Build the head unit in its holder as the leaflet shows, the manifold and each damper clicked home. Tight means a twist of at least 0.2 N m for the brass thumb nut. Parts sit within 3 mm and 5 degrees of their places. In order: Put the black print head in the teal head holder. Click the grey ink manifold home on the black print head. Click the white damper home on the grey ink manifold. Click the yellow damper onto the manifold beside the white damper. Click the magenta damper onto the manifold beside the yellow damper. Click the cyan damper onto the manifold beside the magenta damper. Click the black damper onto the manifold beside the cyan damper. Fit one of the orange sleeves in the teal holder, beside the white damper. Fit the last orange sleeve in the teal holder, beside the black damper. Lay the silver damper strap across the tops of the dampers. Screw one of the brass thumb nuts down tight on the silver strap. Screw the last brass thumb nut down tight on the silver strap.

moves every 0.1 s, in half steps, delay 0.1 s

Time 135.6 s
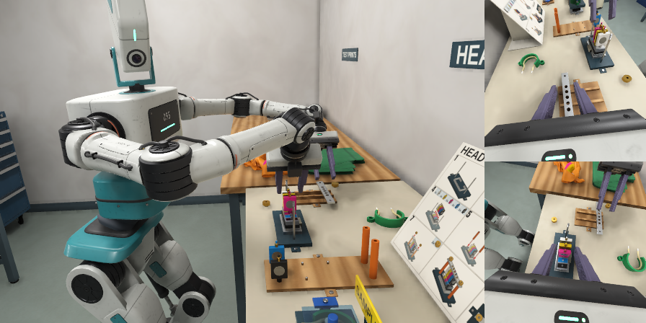C517 R529588466502580560600500498047e467543381 L566602514499568427400500502044e498548592

R487466460503500501500
R481492440504500500500
R476514425
R474526417503498501500
R472532413504498500500
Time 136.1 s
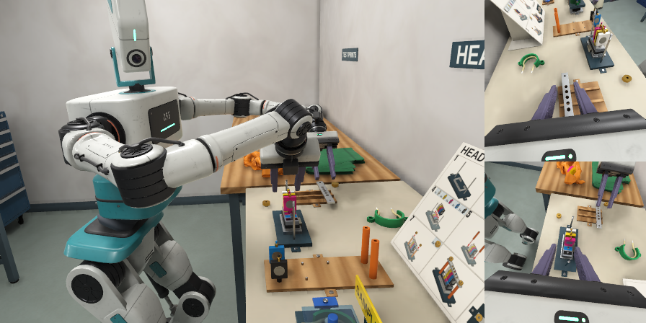C517 R524584450502579562600500498047e459542373 L566602514499568427400500502044e498549592

R472534413504500500500e446514464
R473532415503500501500e446508469
R472532418503500501500
R476532429503500501500
R483528444
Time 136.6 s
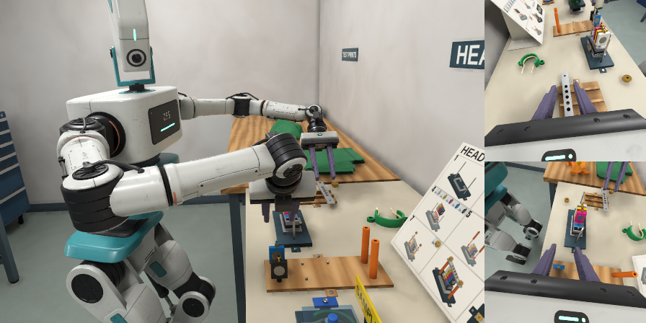C517 R516593427502576565600500498047e444546363 L566603514499568427400500502044e498548592

R489524465
R493522481501500502500
R498520492
R501516497
R500510500
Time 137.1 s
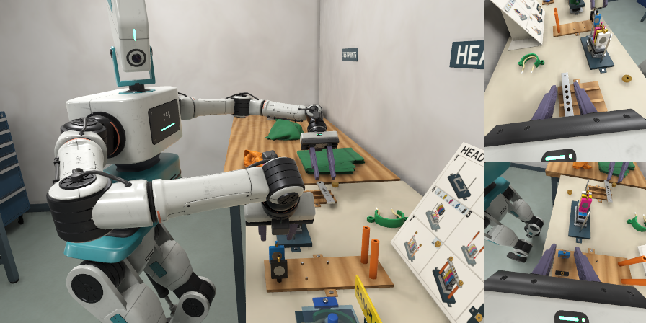C517 R514599419501575566600500498047e439549361 L566603514499568427400500502044e498548592

R500506500
hold
hold
hold
R501514502
R500528500
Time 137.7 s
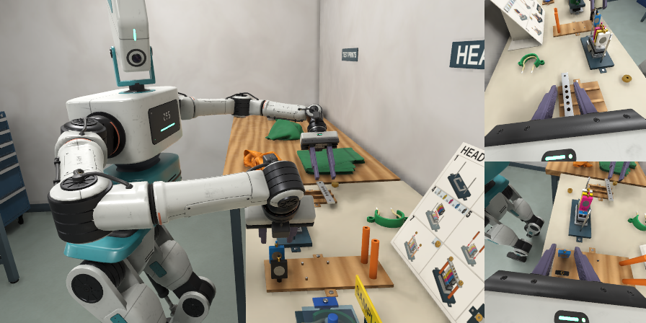C517 R514601419501575566600500498047e440549362 L566603514499568427400500502044e498548592

R500540500
R500544500499498498500
R499536498
R499522498500500500460
R500510500500500500460
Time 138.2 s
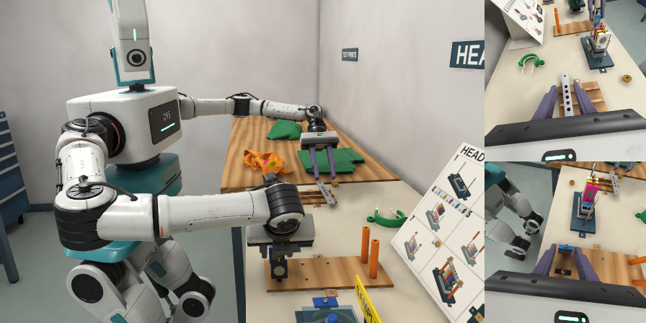C517 R514611419501576565600500499047e440553362 L566603514499568427400500502044e498548592

R501504502500500500460
R500502500500500500460
R500502500500500500490
R500502500500500500490
R500502500500500500490
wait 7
R500490500
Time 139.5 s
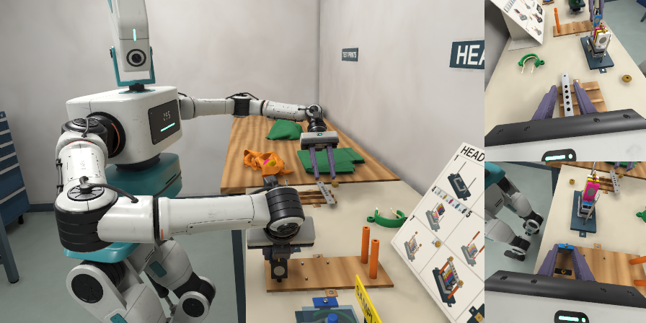C517 R514612419501575566600500499034e440553362 L566603514499568427400500502044e498548592

R500476500
R500452500
R499434503
R504428513e506470499
R511432530
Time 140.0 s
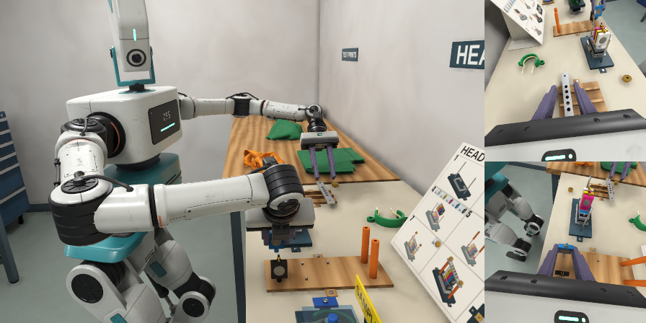C517 R514600420501576566600500498035e440550362 L566603514499568427400500502044e498548592

R519442551
R525452568
R529458581
R531460589
R532460591
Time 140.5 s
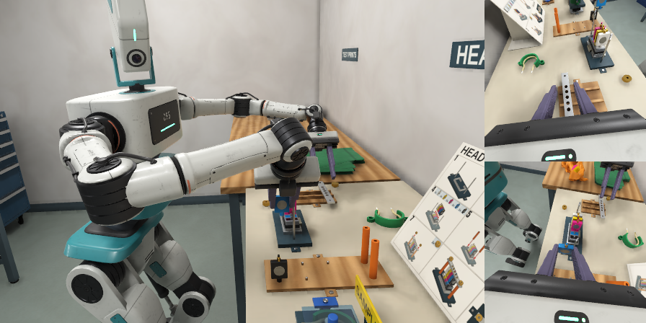C517 R521585438501576565600500499035e449545366 L566603514499568427400500502044e498548592

R533464589
R528480580e546484535
R524498566
R516526546502502499500
R508554525
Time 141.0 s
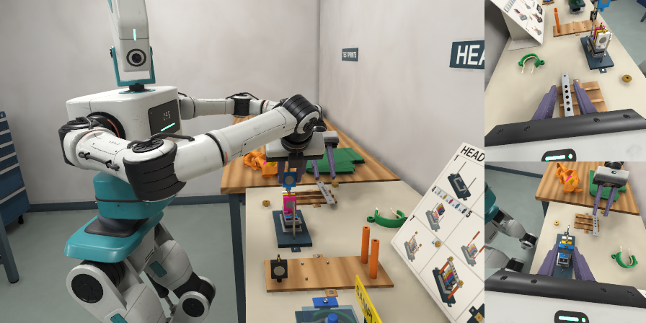C517 R528580459501576565600500499034e463541377 L566603514499568427400500502044e498548592

R503566510
R502562504
R500546500
R499528498
R499514498
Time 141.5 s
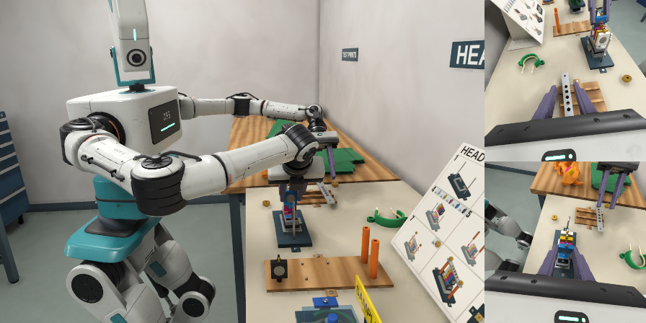C517 R529595462501575566600500498034e464548378 L566603514499568427400500502044e498548592

hold
hold
R500500500
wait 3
R500502500
R500506500
R502510499
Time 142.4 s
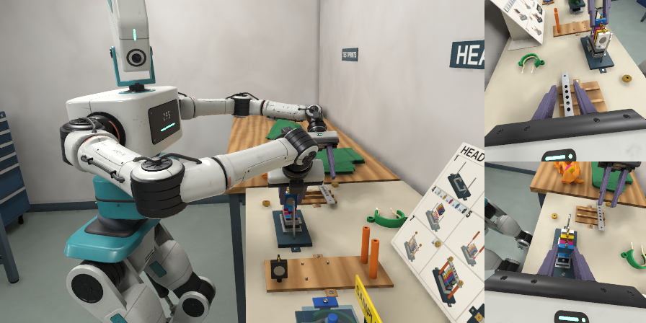C517 R529597461501575566600500498034e464549378 L566603514499568427400500502044e498548592

R502512499
R500514500
R500518500
R500522500
R500522500
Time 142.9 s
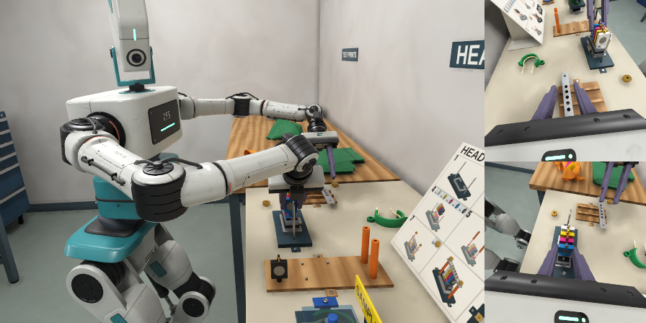C517 R529601461502575566600500498034e464551378 L566603514499568427400500502044e498548592

R500522500
R500524500
R500526500
hold
hold
R499508498
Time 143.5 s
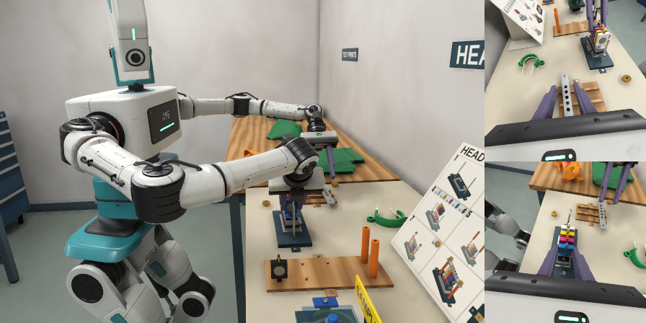C517 R529601461502574567600500498035e464552378 L566602514499568427400500502044e498548592

R500492500
R500490500
hold
hold
hold
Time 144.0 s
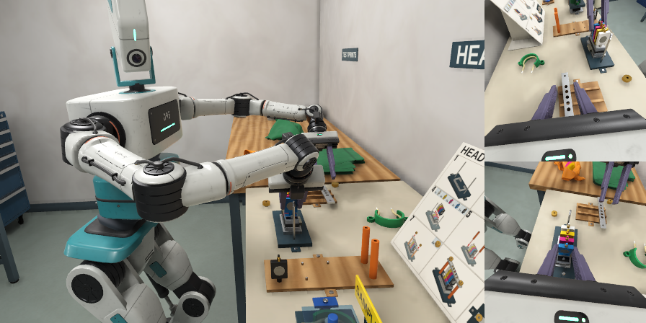C517 R529600461501576566600500498035e464551378 L566602514499568427400500502044e498548592

hold
R500504500
R500508500500498500512
hold
R499502498
hold
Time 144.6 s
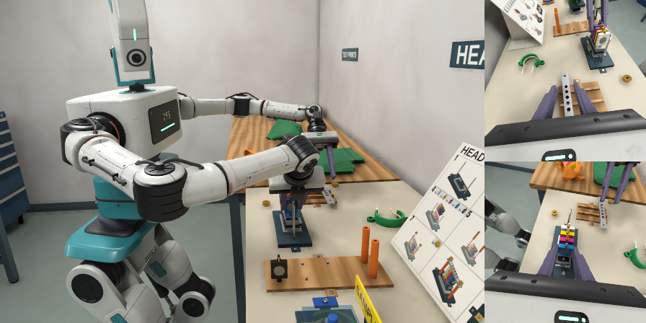C517 R529601461501575566600500499035e464551378 L566602514499568427400500502044e498548592

hold
hold
hold
R500490500
R500478500
R500460500e501476497
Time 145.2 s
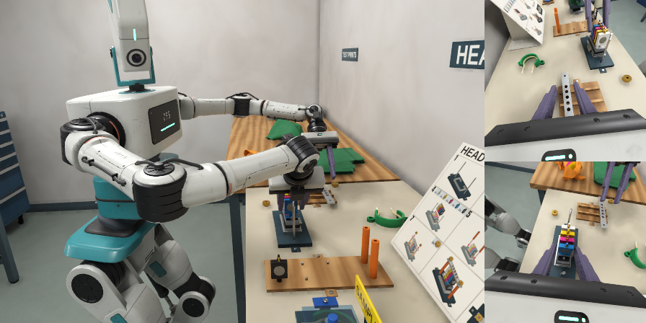C517 R529600461501575566600500499047e464551378 L566603514499568427400500502044e498548592

R499448498
R496446487
R492454470
R485474447498500501500
R480488428496500500500
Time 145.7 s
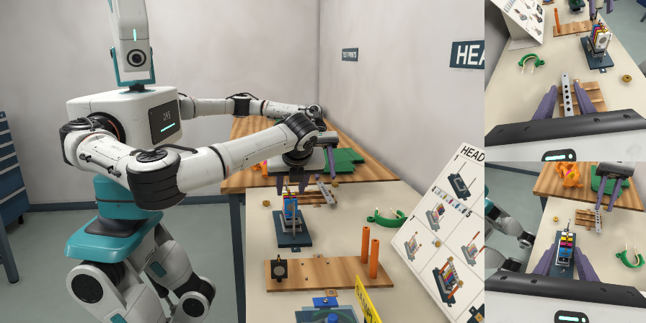C517 R528588458501576565600500499047e463545376 L566603514499568427400500502044e498548592

R477500413496500500500
R474508403494500501500
R472512400494500501500
R472512400494500501500e452494470
R473510402494500501500e456490475
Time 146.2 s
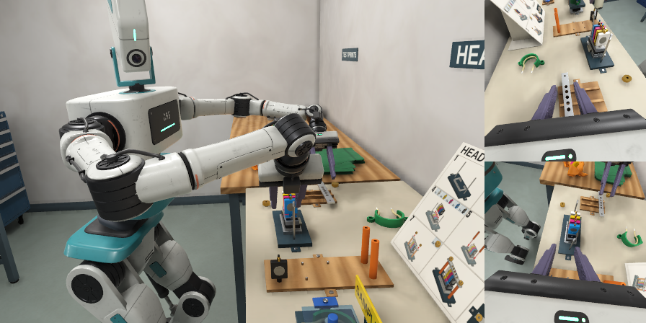C517 R522588434501579562600499498047e450544367 L566603514499568427400500502044e498548592

R474510403494500501500
R476516416
R481520431496500502500
R488528453496500500500
R492534475
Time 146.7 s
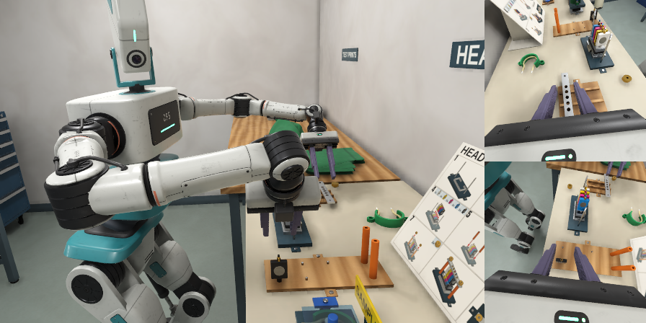C517 R515592409501581559600500498047e440544361 L566602514499568427400500502044e498549592

R496534488498500501500
R500530496
R503522501
R501512502
R498506501
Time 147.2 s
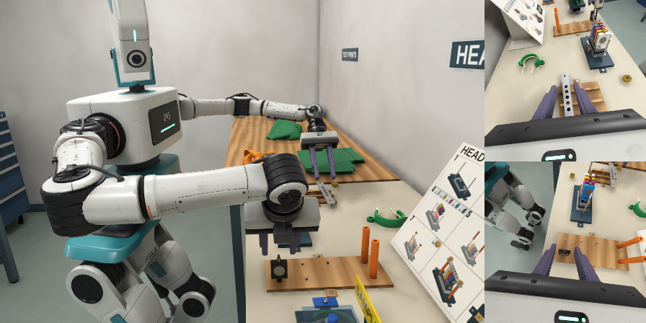C517 R514600405501582557600500498047e438546361 L566603514499568427400500502044e498549592

hold
hold
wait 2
R502514499
R502530499
R500540500
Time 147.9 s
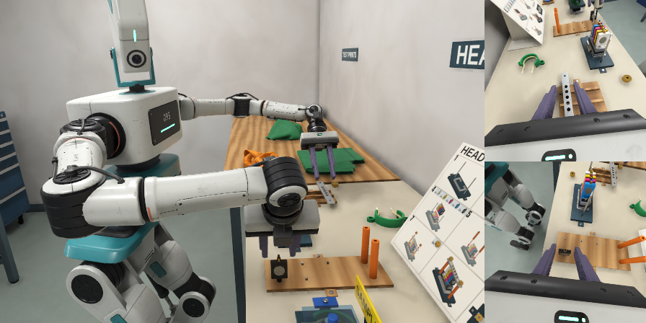C517 R514602405501582557600500498047e438547361 L566602514499568427400500502044e498549592

R500544500
R500534500
R500520500500500500460
R500510500500500500460
R500506500500500500460
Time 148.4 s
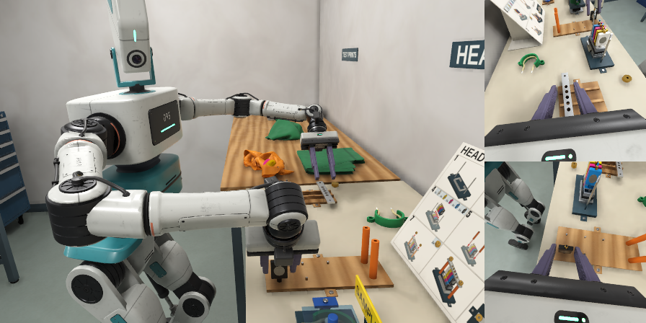C517 R514611405501582558600500498047e439550361 L566603514499568427400500502044e498549592

hold
R500500500500500500465
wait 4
R500490500
R500476500
R500454500
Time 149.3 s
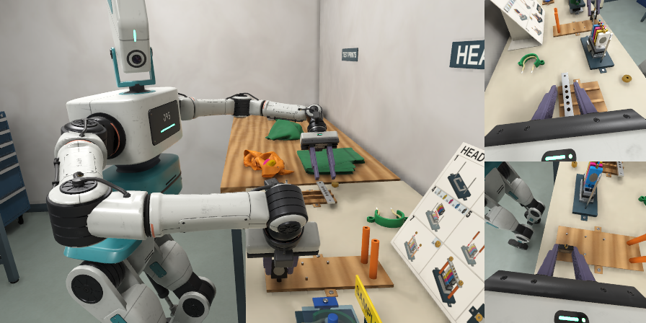C517 R514611405501582558600500498034e439550361 L566603514499568427400500502044e498549592

R501436502
R504432513e507472501
R507436528
R513446549
R520454568
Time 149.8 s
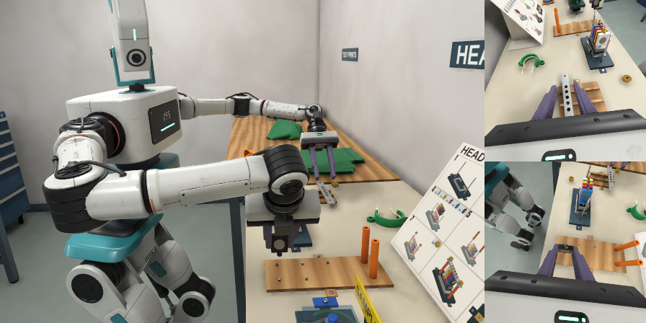C517 R515595408501582557600500498034e440545361 L566602514499568427400500502044e498548592

R525462581
R527466589
R526468592
R528468591e550482533
R528470591e548478534
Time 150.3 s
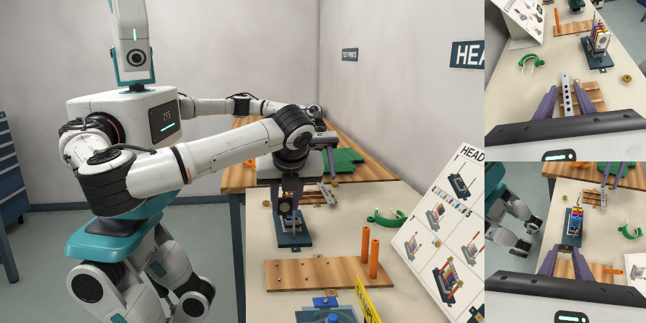C517 R521584431501582557600500498034e451542367 L566603514499568427400500502044e498548592

R527472589
R523488578
R520506564
R512534541
R507556523
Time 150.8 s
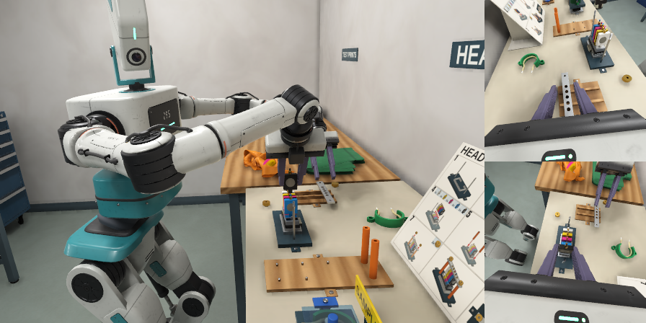C517 R528580454501582557600500498034e464538377 L566603514499568427400500502044e498548592

R503564510
R501562502
R501546497
R499526498
R500510500
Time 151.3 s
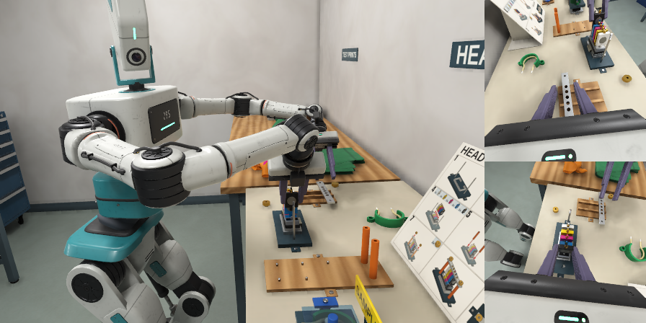C517 R529595457501582558600500498034e465545378 L566603514499568427400500502044e498548592

R500504500
R500502500
hold
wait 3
R500502500
R500506500500498500500
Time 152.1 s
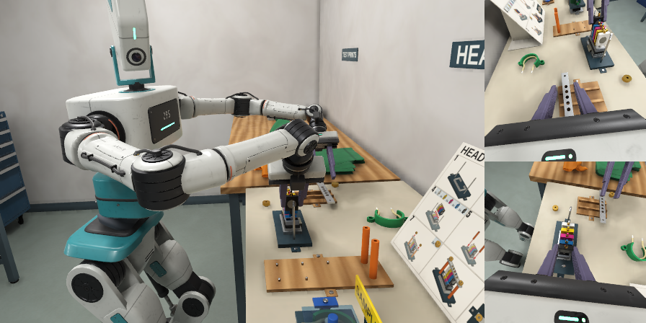C517 R529597457501582558600500498034e464546378 L566603514499568427400500502044e498548592

R500510500
R500512500
R500514500497500499500
R500518500
R500522500
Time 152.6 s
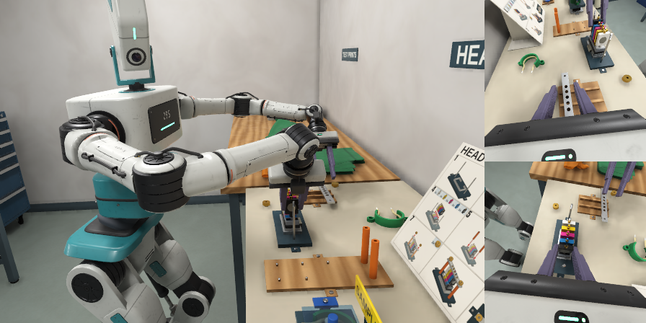C517 R529599457501582557600500499034e465547378 L566603514499568427400500502044e498548592

R500522500
R500522500
R500524500
R500526500
hold
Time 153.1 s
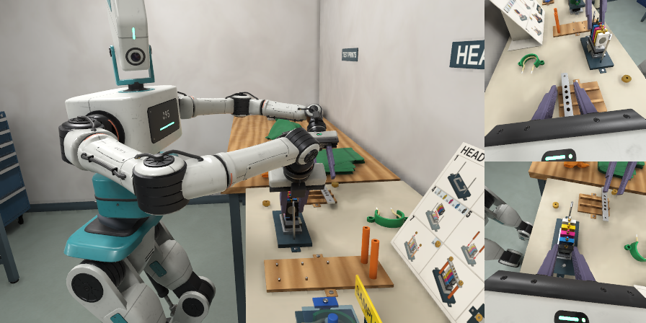C517 R529601457501582558600500499035e465548379 L566602514499568427400500502044e498548592

hold
R500508500
R500492500
R500490500
hold
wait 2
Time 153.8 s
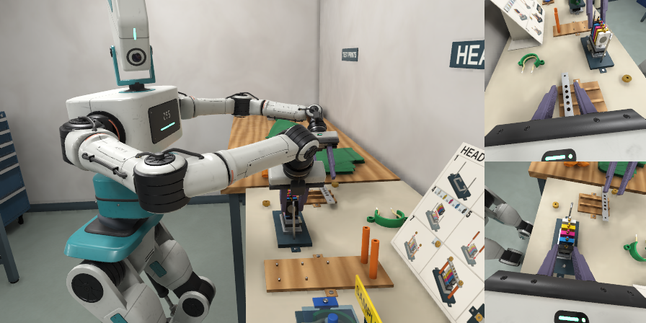C517 R529600457501583556600500499034e465547379 L566603514499568427400500502044e498548592

hold
R500502500
R500508500502500499512
hold
hold
hold
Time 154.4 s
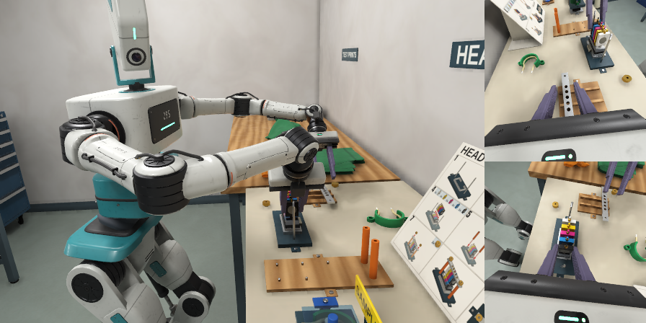C517 R529601457501582557600499499034e464548378 L566602514499568427400500502044e498548592

hold
hold
hold
R500492500
R500478500
R500460500
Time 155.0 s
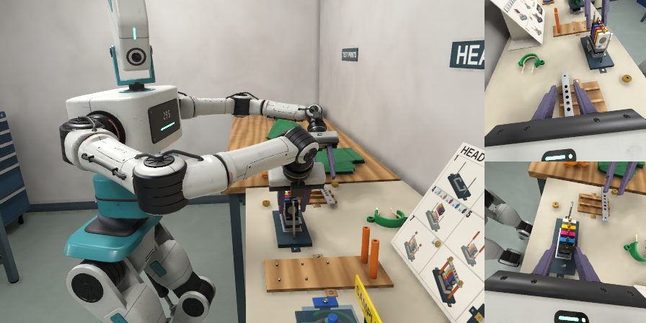C517 R529600457501582557600500499046e464548378 L566603514499568427400500502044e498548592

R501446497500502500500e501466497
R510444488502510499500e494470492
R523452475504522498500e485482483
R538468454506536495500
R553480436510550493485
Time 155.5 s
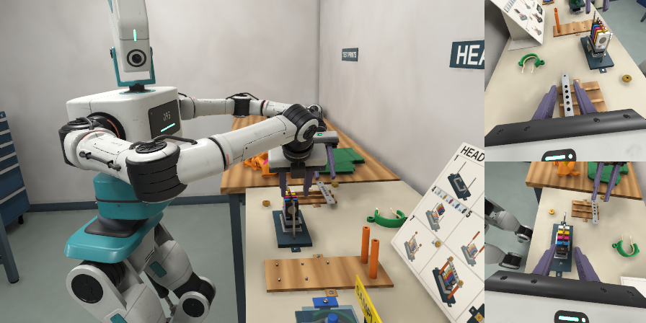C517 R531587454507581558600499490046e463542377 L566602514499568427400500502044e498548592

R564490421512562492500
R569496414511568490500
R569500410513568489500
R570500407513568489500
R569500405511570490500
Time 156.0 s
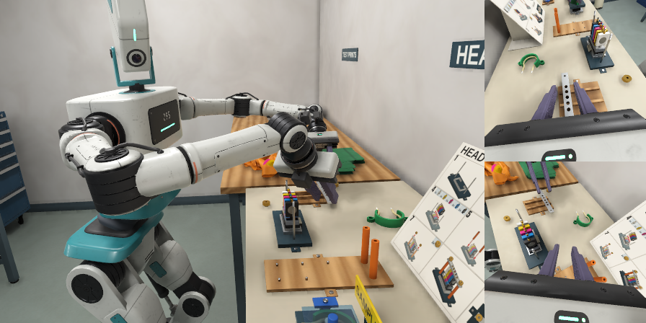C517 R549584432546573550577495437032e450542367 L566602514499568427400500502044e498548592

R565498407511568490500
R556500416511560490500e494492496
R546504430509550491500
R530510454504536496500
R518518473503522496500
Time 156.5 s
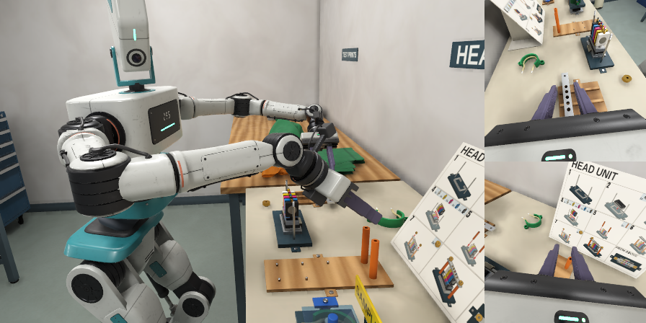C517 R566585409574564521529499404031e447541365 L566602514499568427400500502044e498548592

R509518487501510497500
R502516495
R500510500
R500506500
R500504500
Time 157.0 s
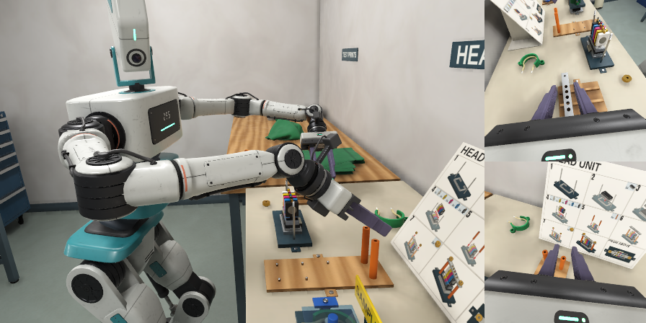C517 R568589405577563515519500402031e448543365 L566603514499568427400500502044e498548592

hold
hold
hold
R500512500
R500528500
R500540500
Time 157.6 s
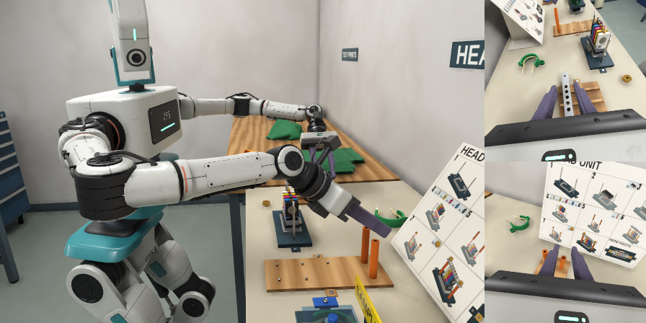C517 R568591405576563515519500402031e448544365 L566603514499568427400500502044e498548592

R500544500
R500534500
R498522501500500500468
R500510500
R500506500
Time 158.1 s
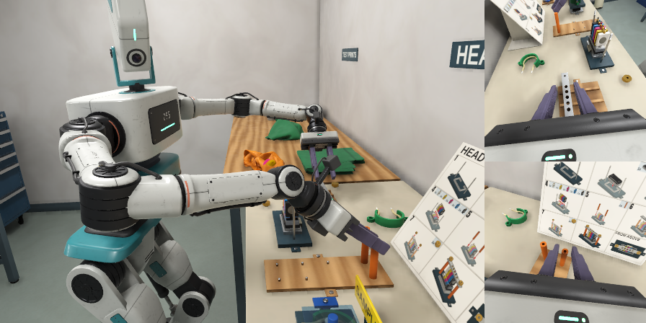C517 R568600405577563515519500402031e448548366 L566603514499568427400500502044e498548592

hold
hold
hold
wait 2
R500488500
R500468500
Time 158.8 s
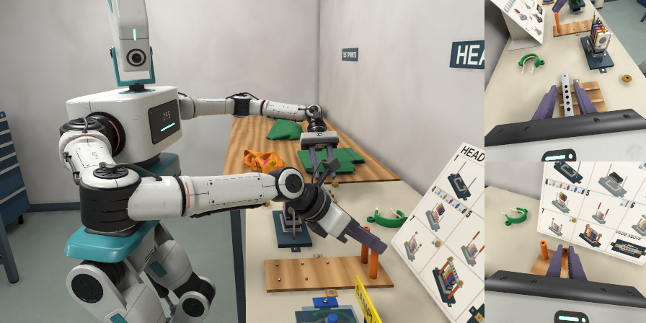C517 R568600405577563515519500402014e448548366 L566603514499568427400500502044e498548592

R501438502e498466496
R499416503e498458496
R496412509
R492418520
R483436538
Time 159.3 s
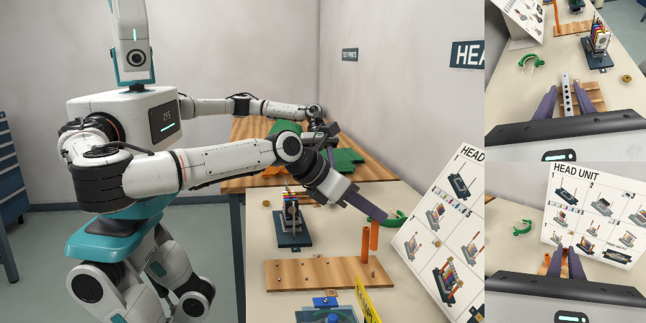C517 R567581407576563515519500402014e448540365 L566602514499568427400500502044e498548592

R476452555
R469470573
R463482588
R461490593501500502500
R460490594e527486518
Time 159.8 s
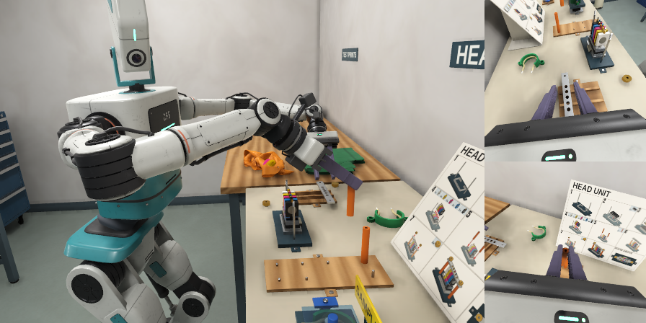C517 R559571426577563514519500402014e450536367 L566603514499568427400500502044e498548592

R460490594e532480524
R460492594
R460492594
R460490594
R460490594
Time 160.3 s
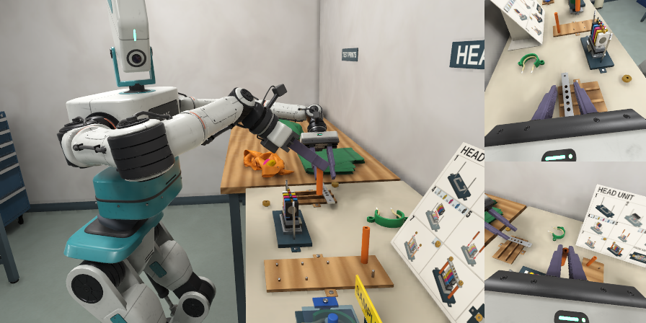C517 R547568452576563514519500402014e460532374 L566603514499568427400500502044e498549592

R458490595e549474558
R460490594
R460492591
R464496580
R470500566
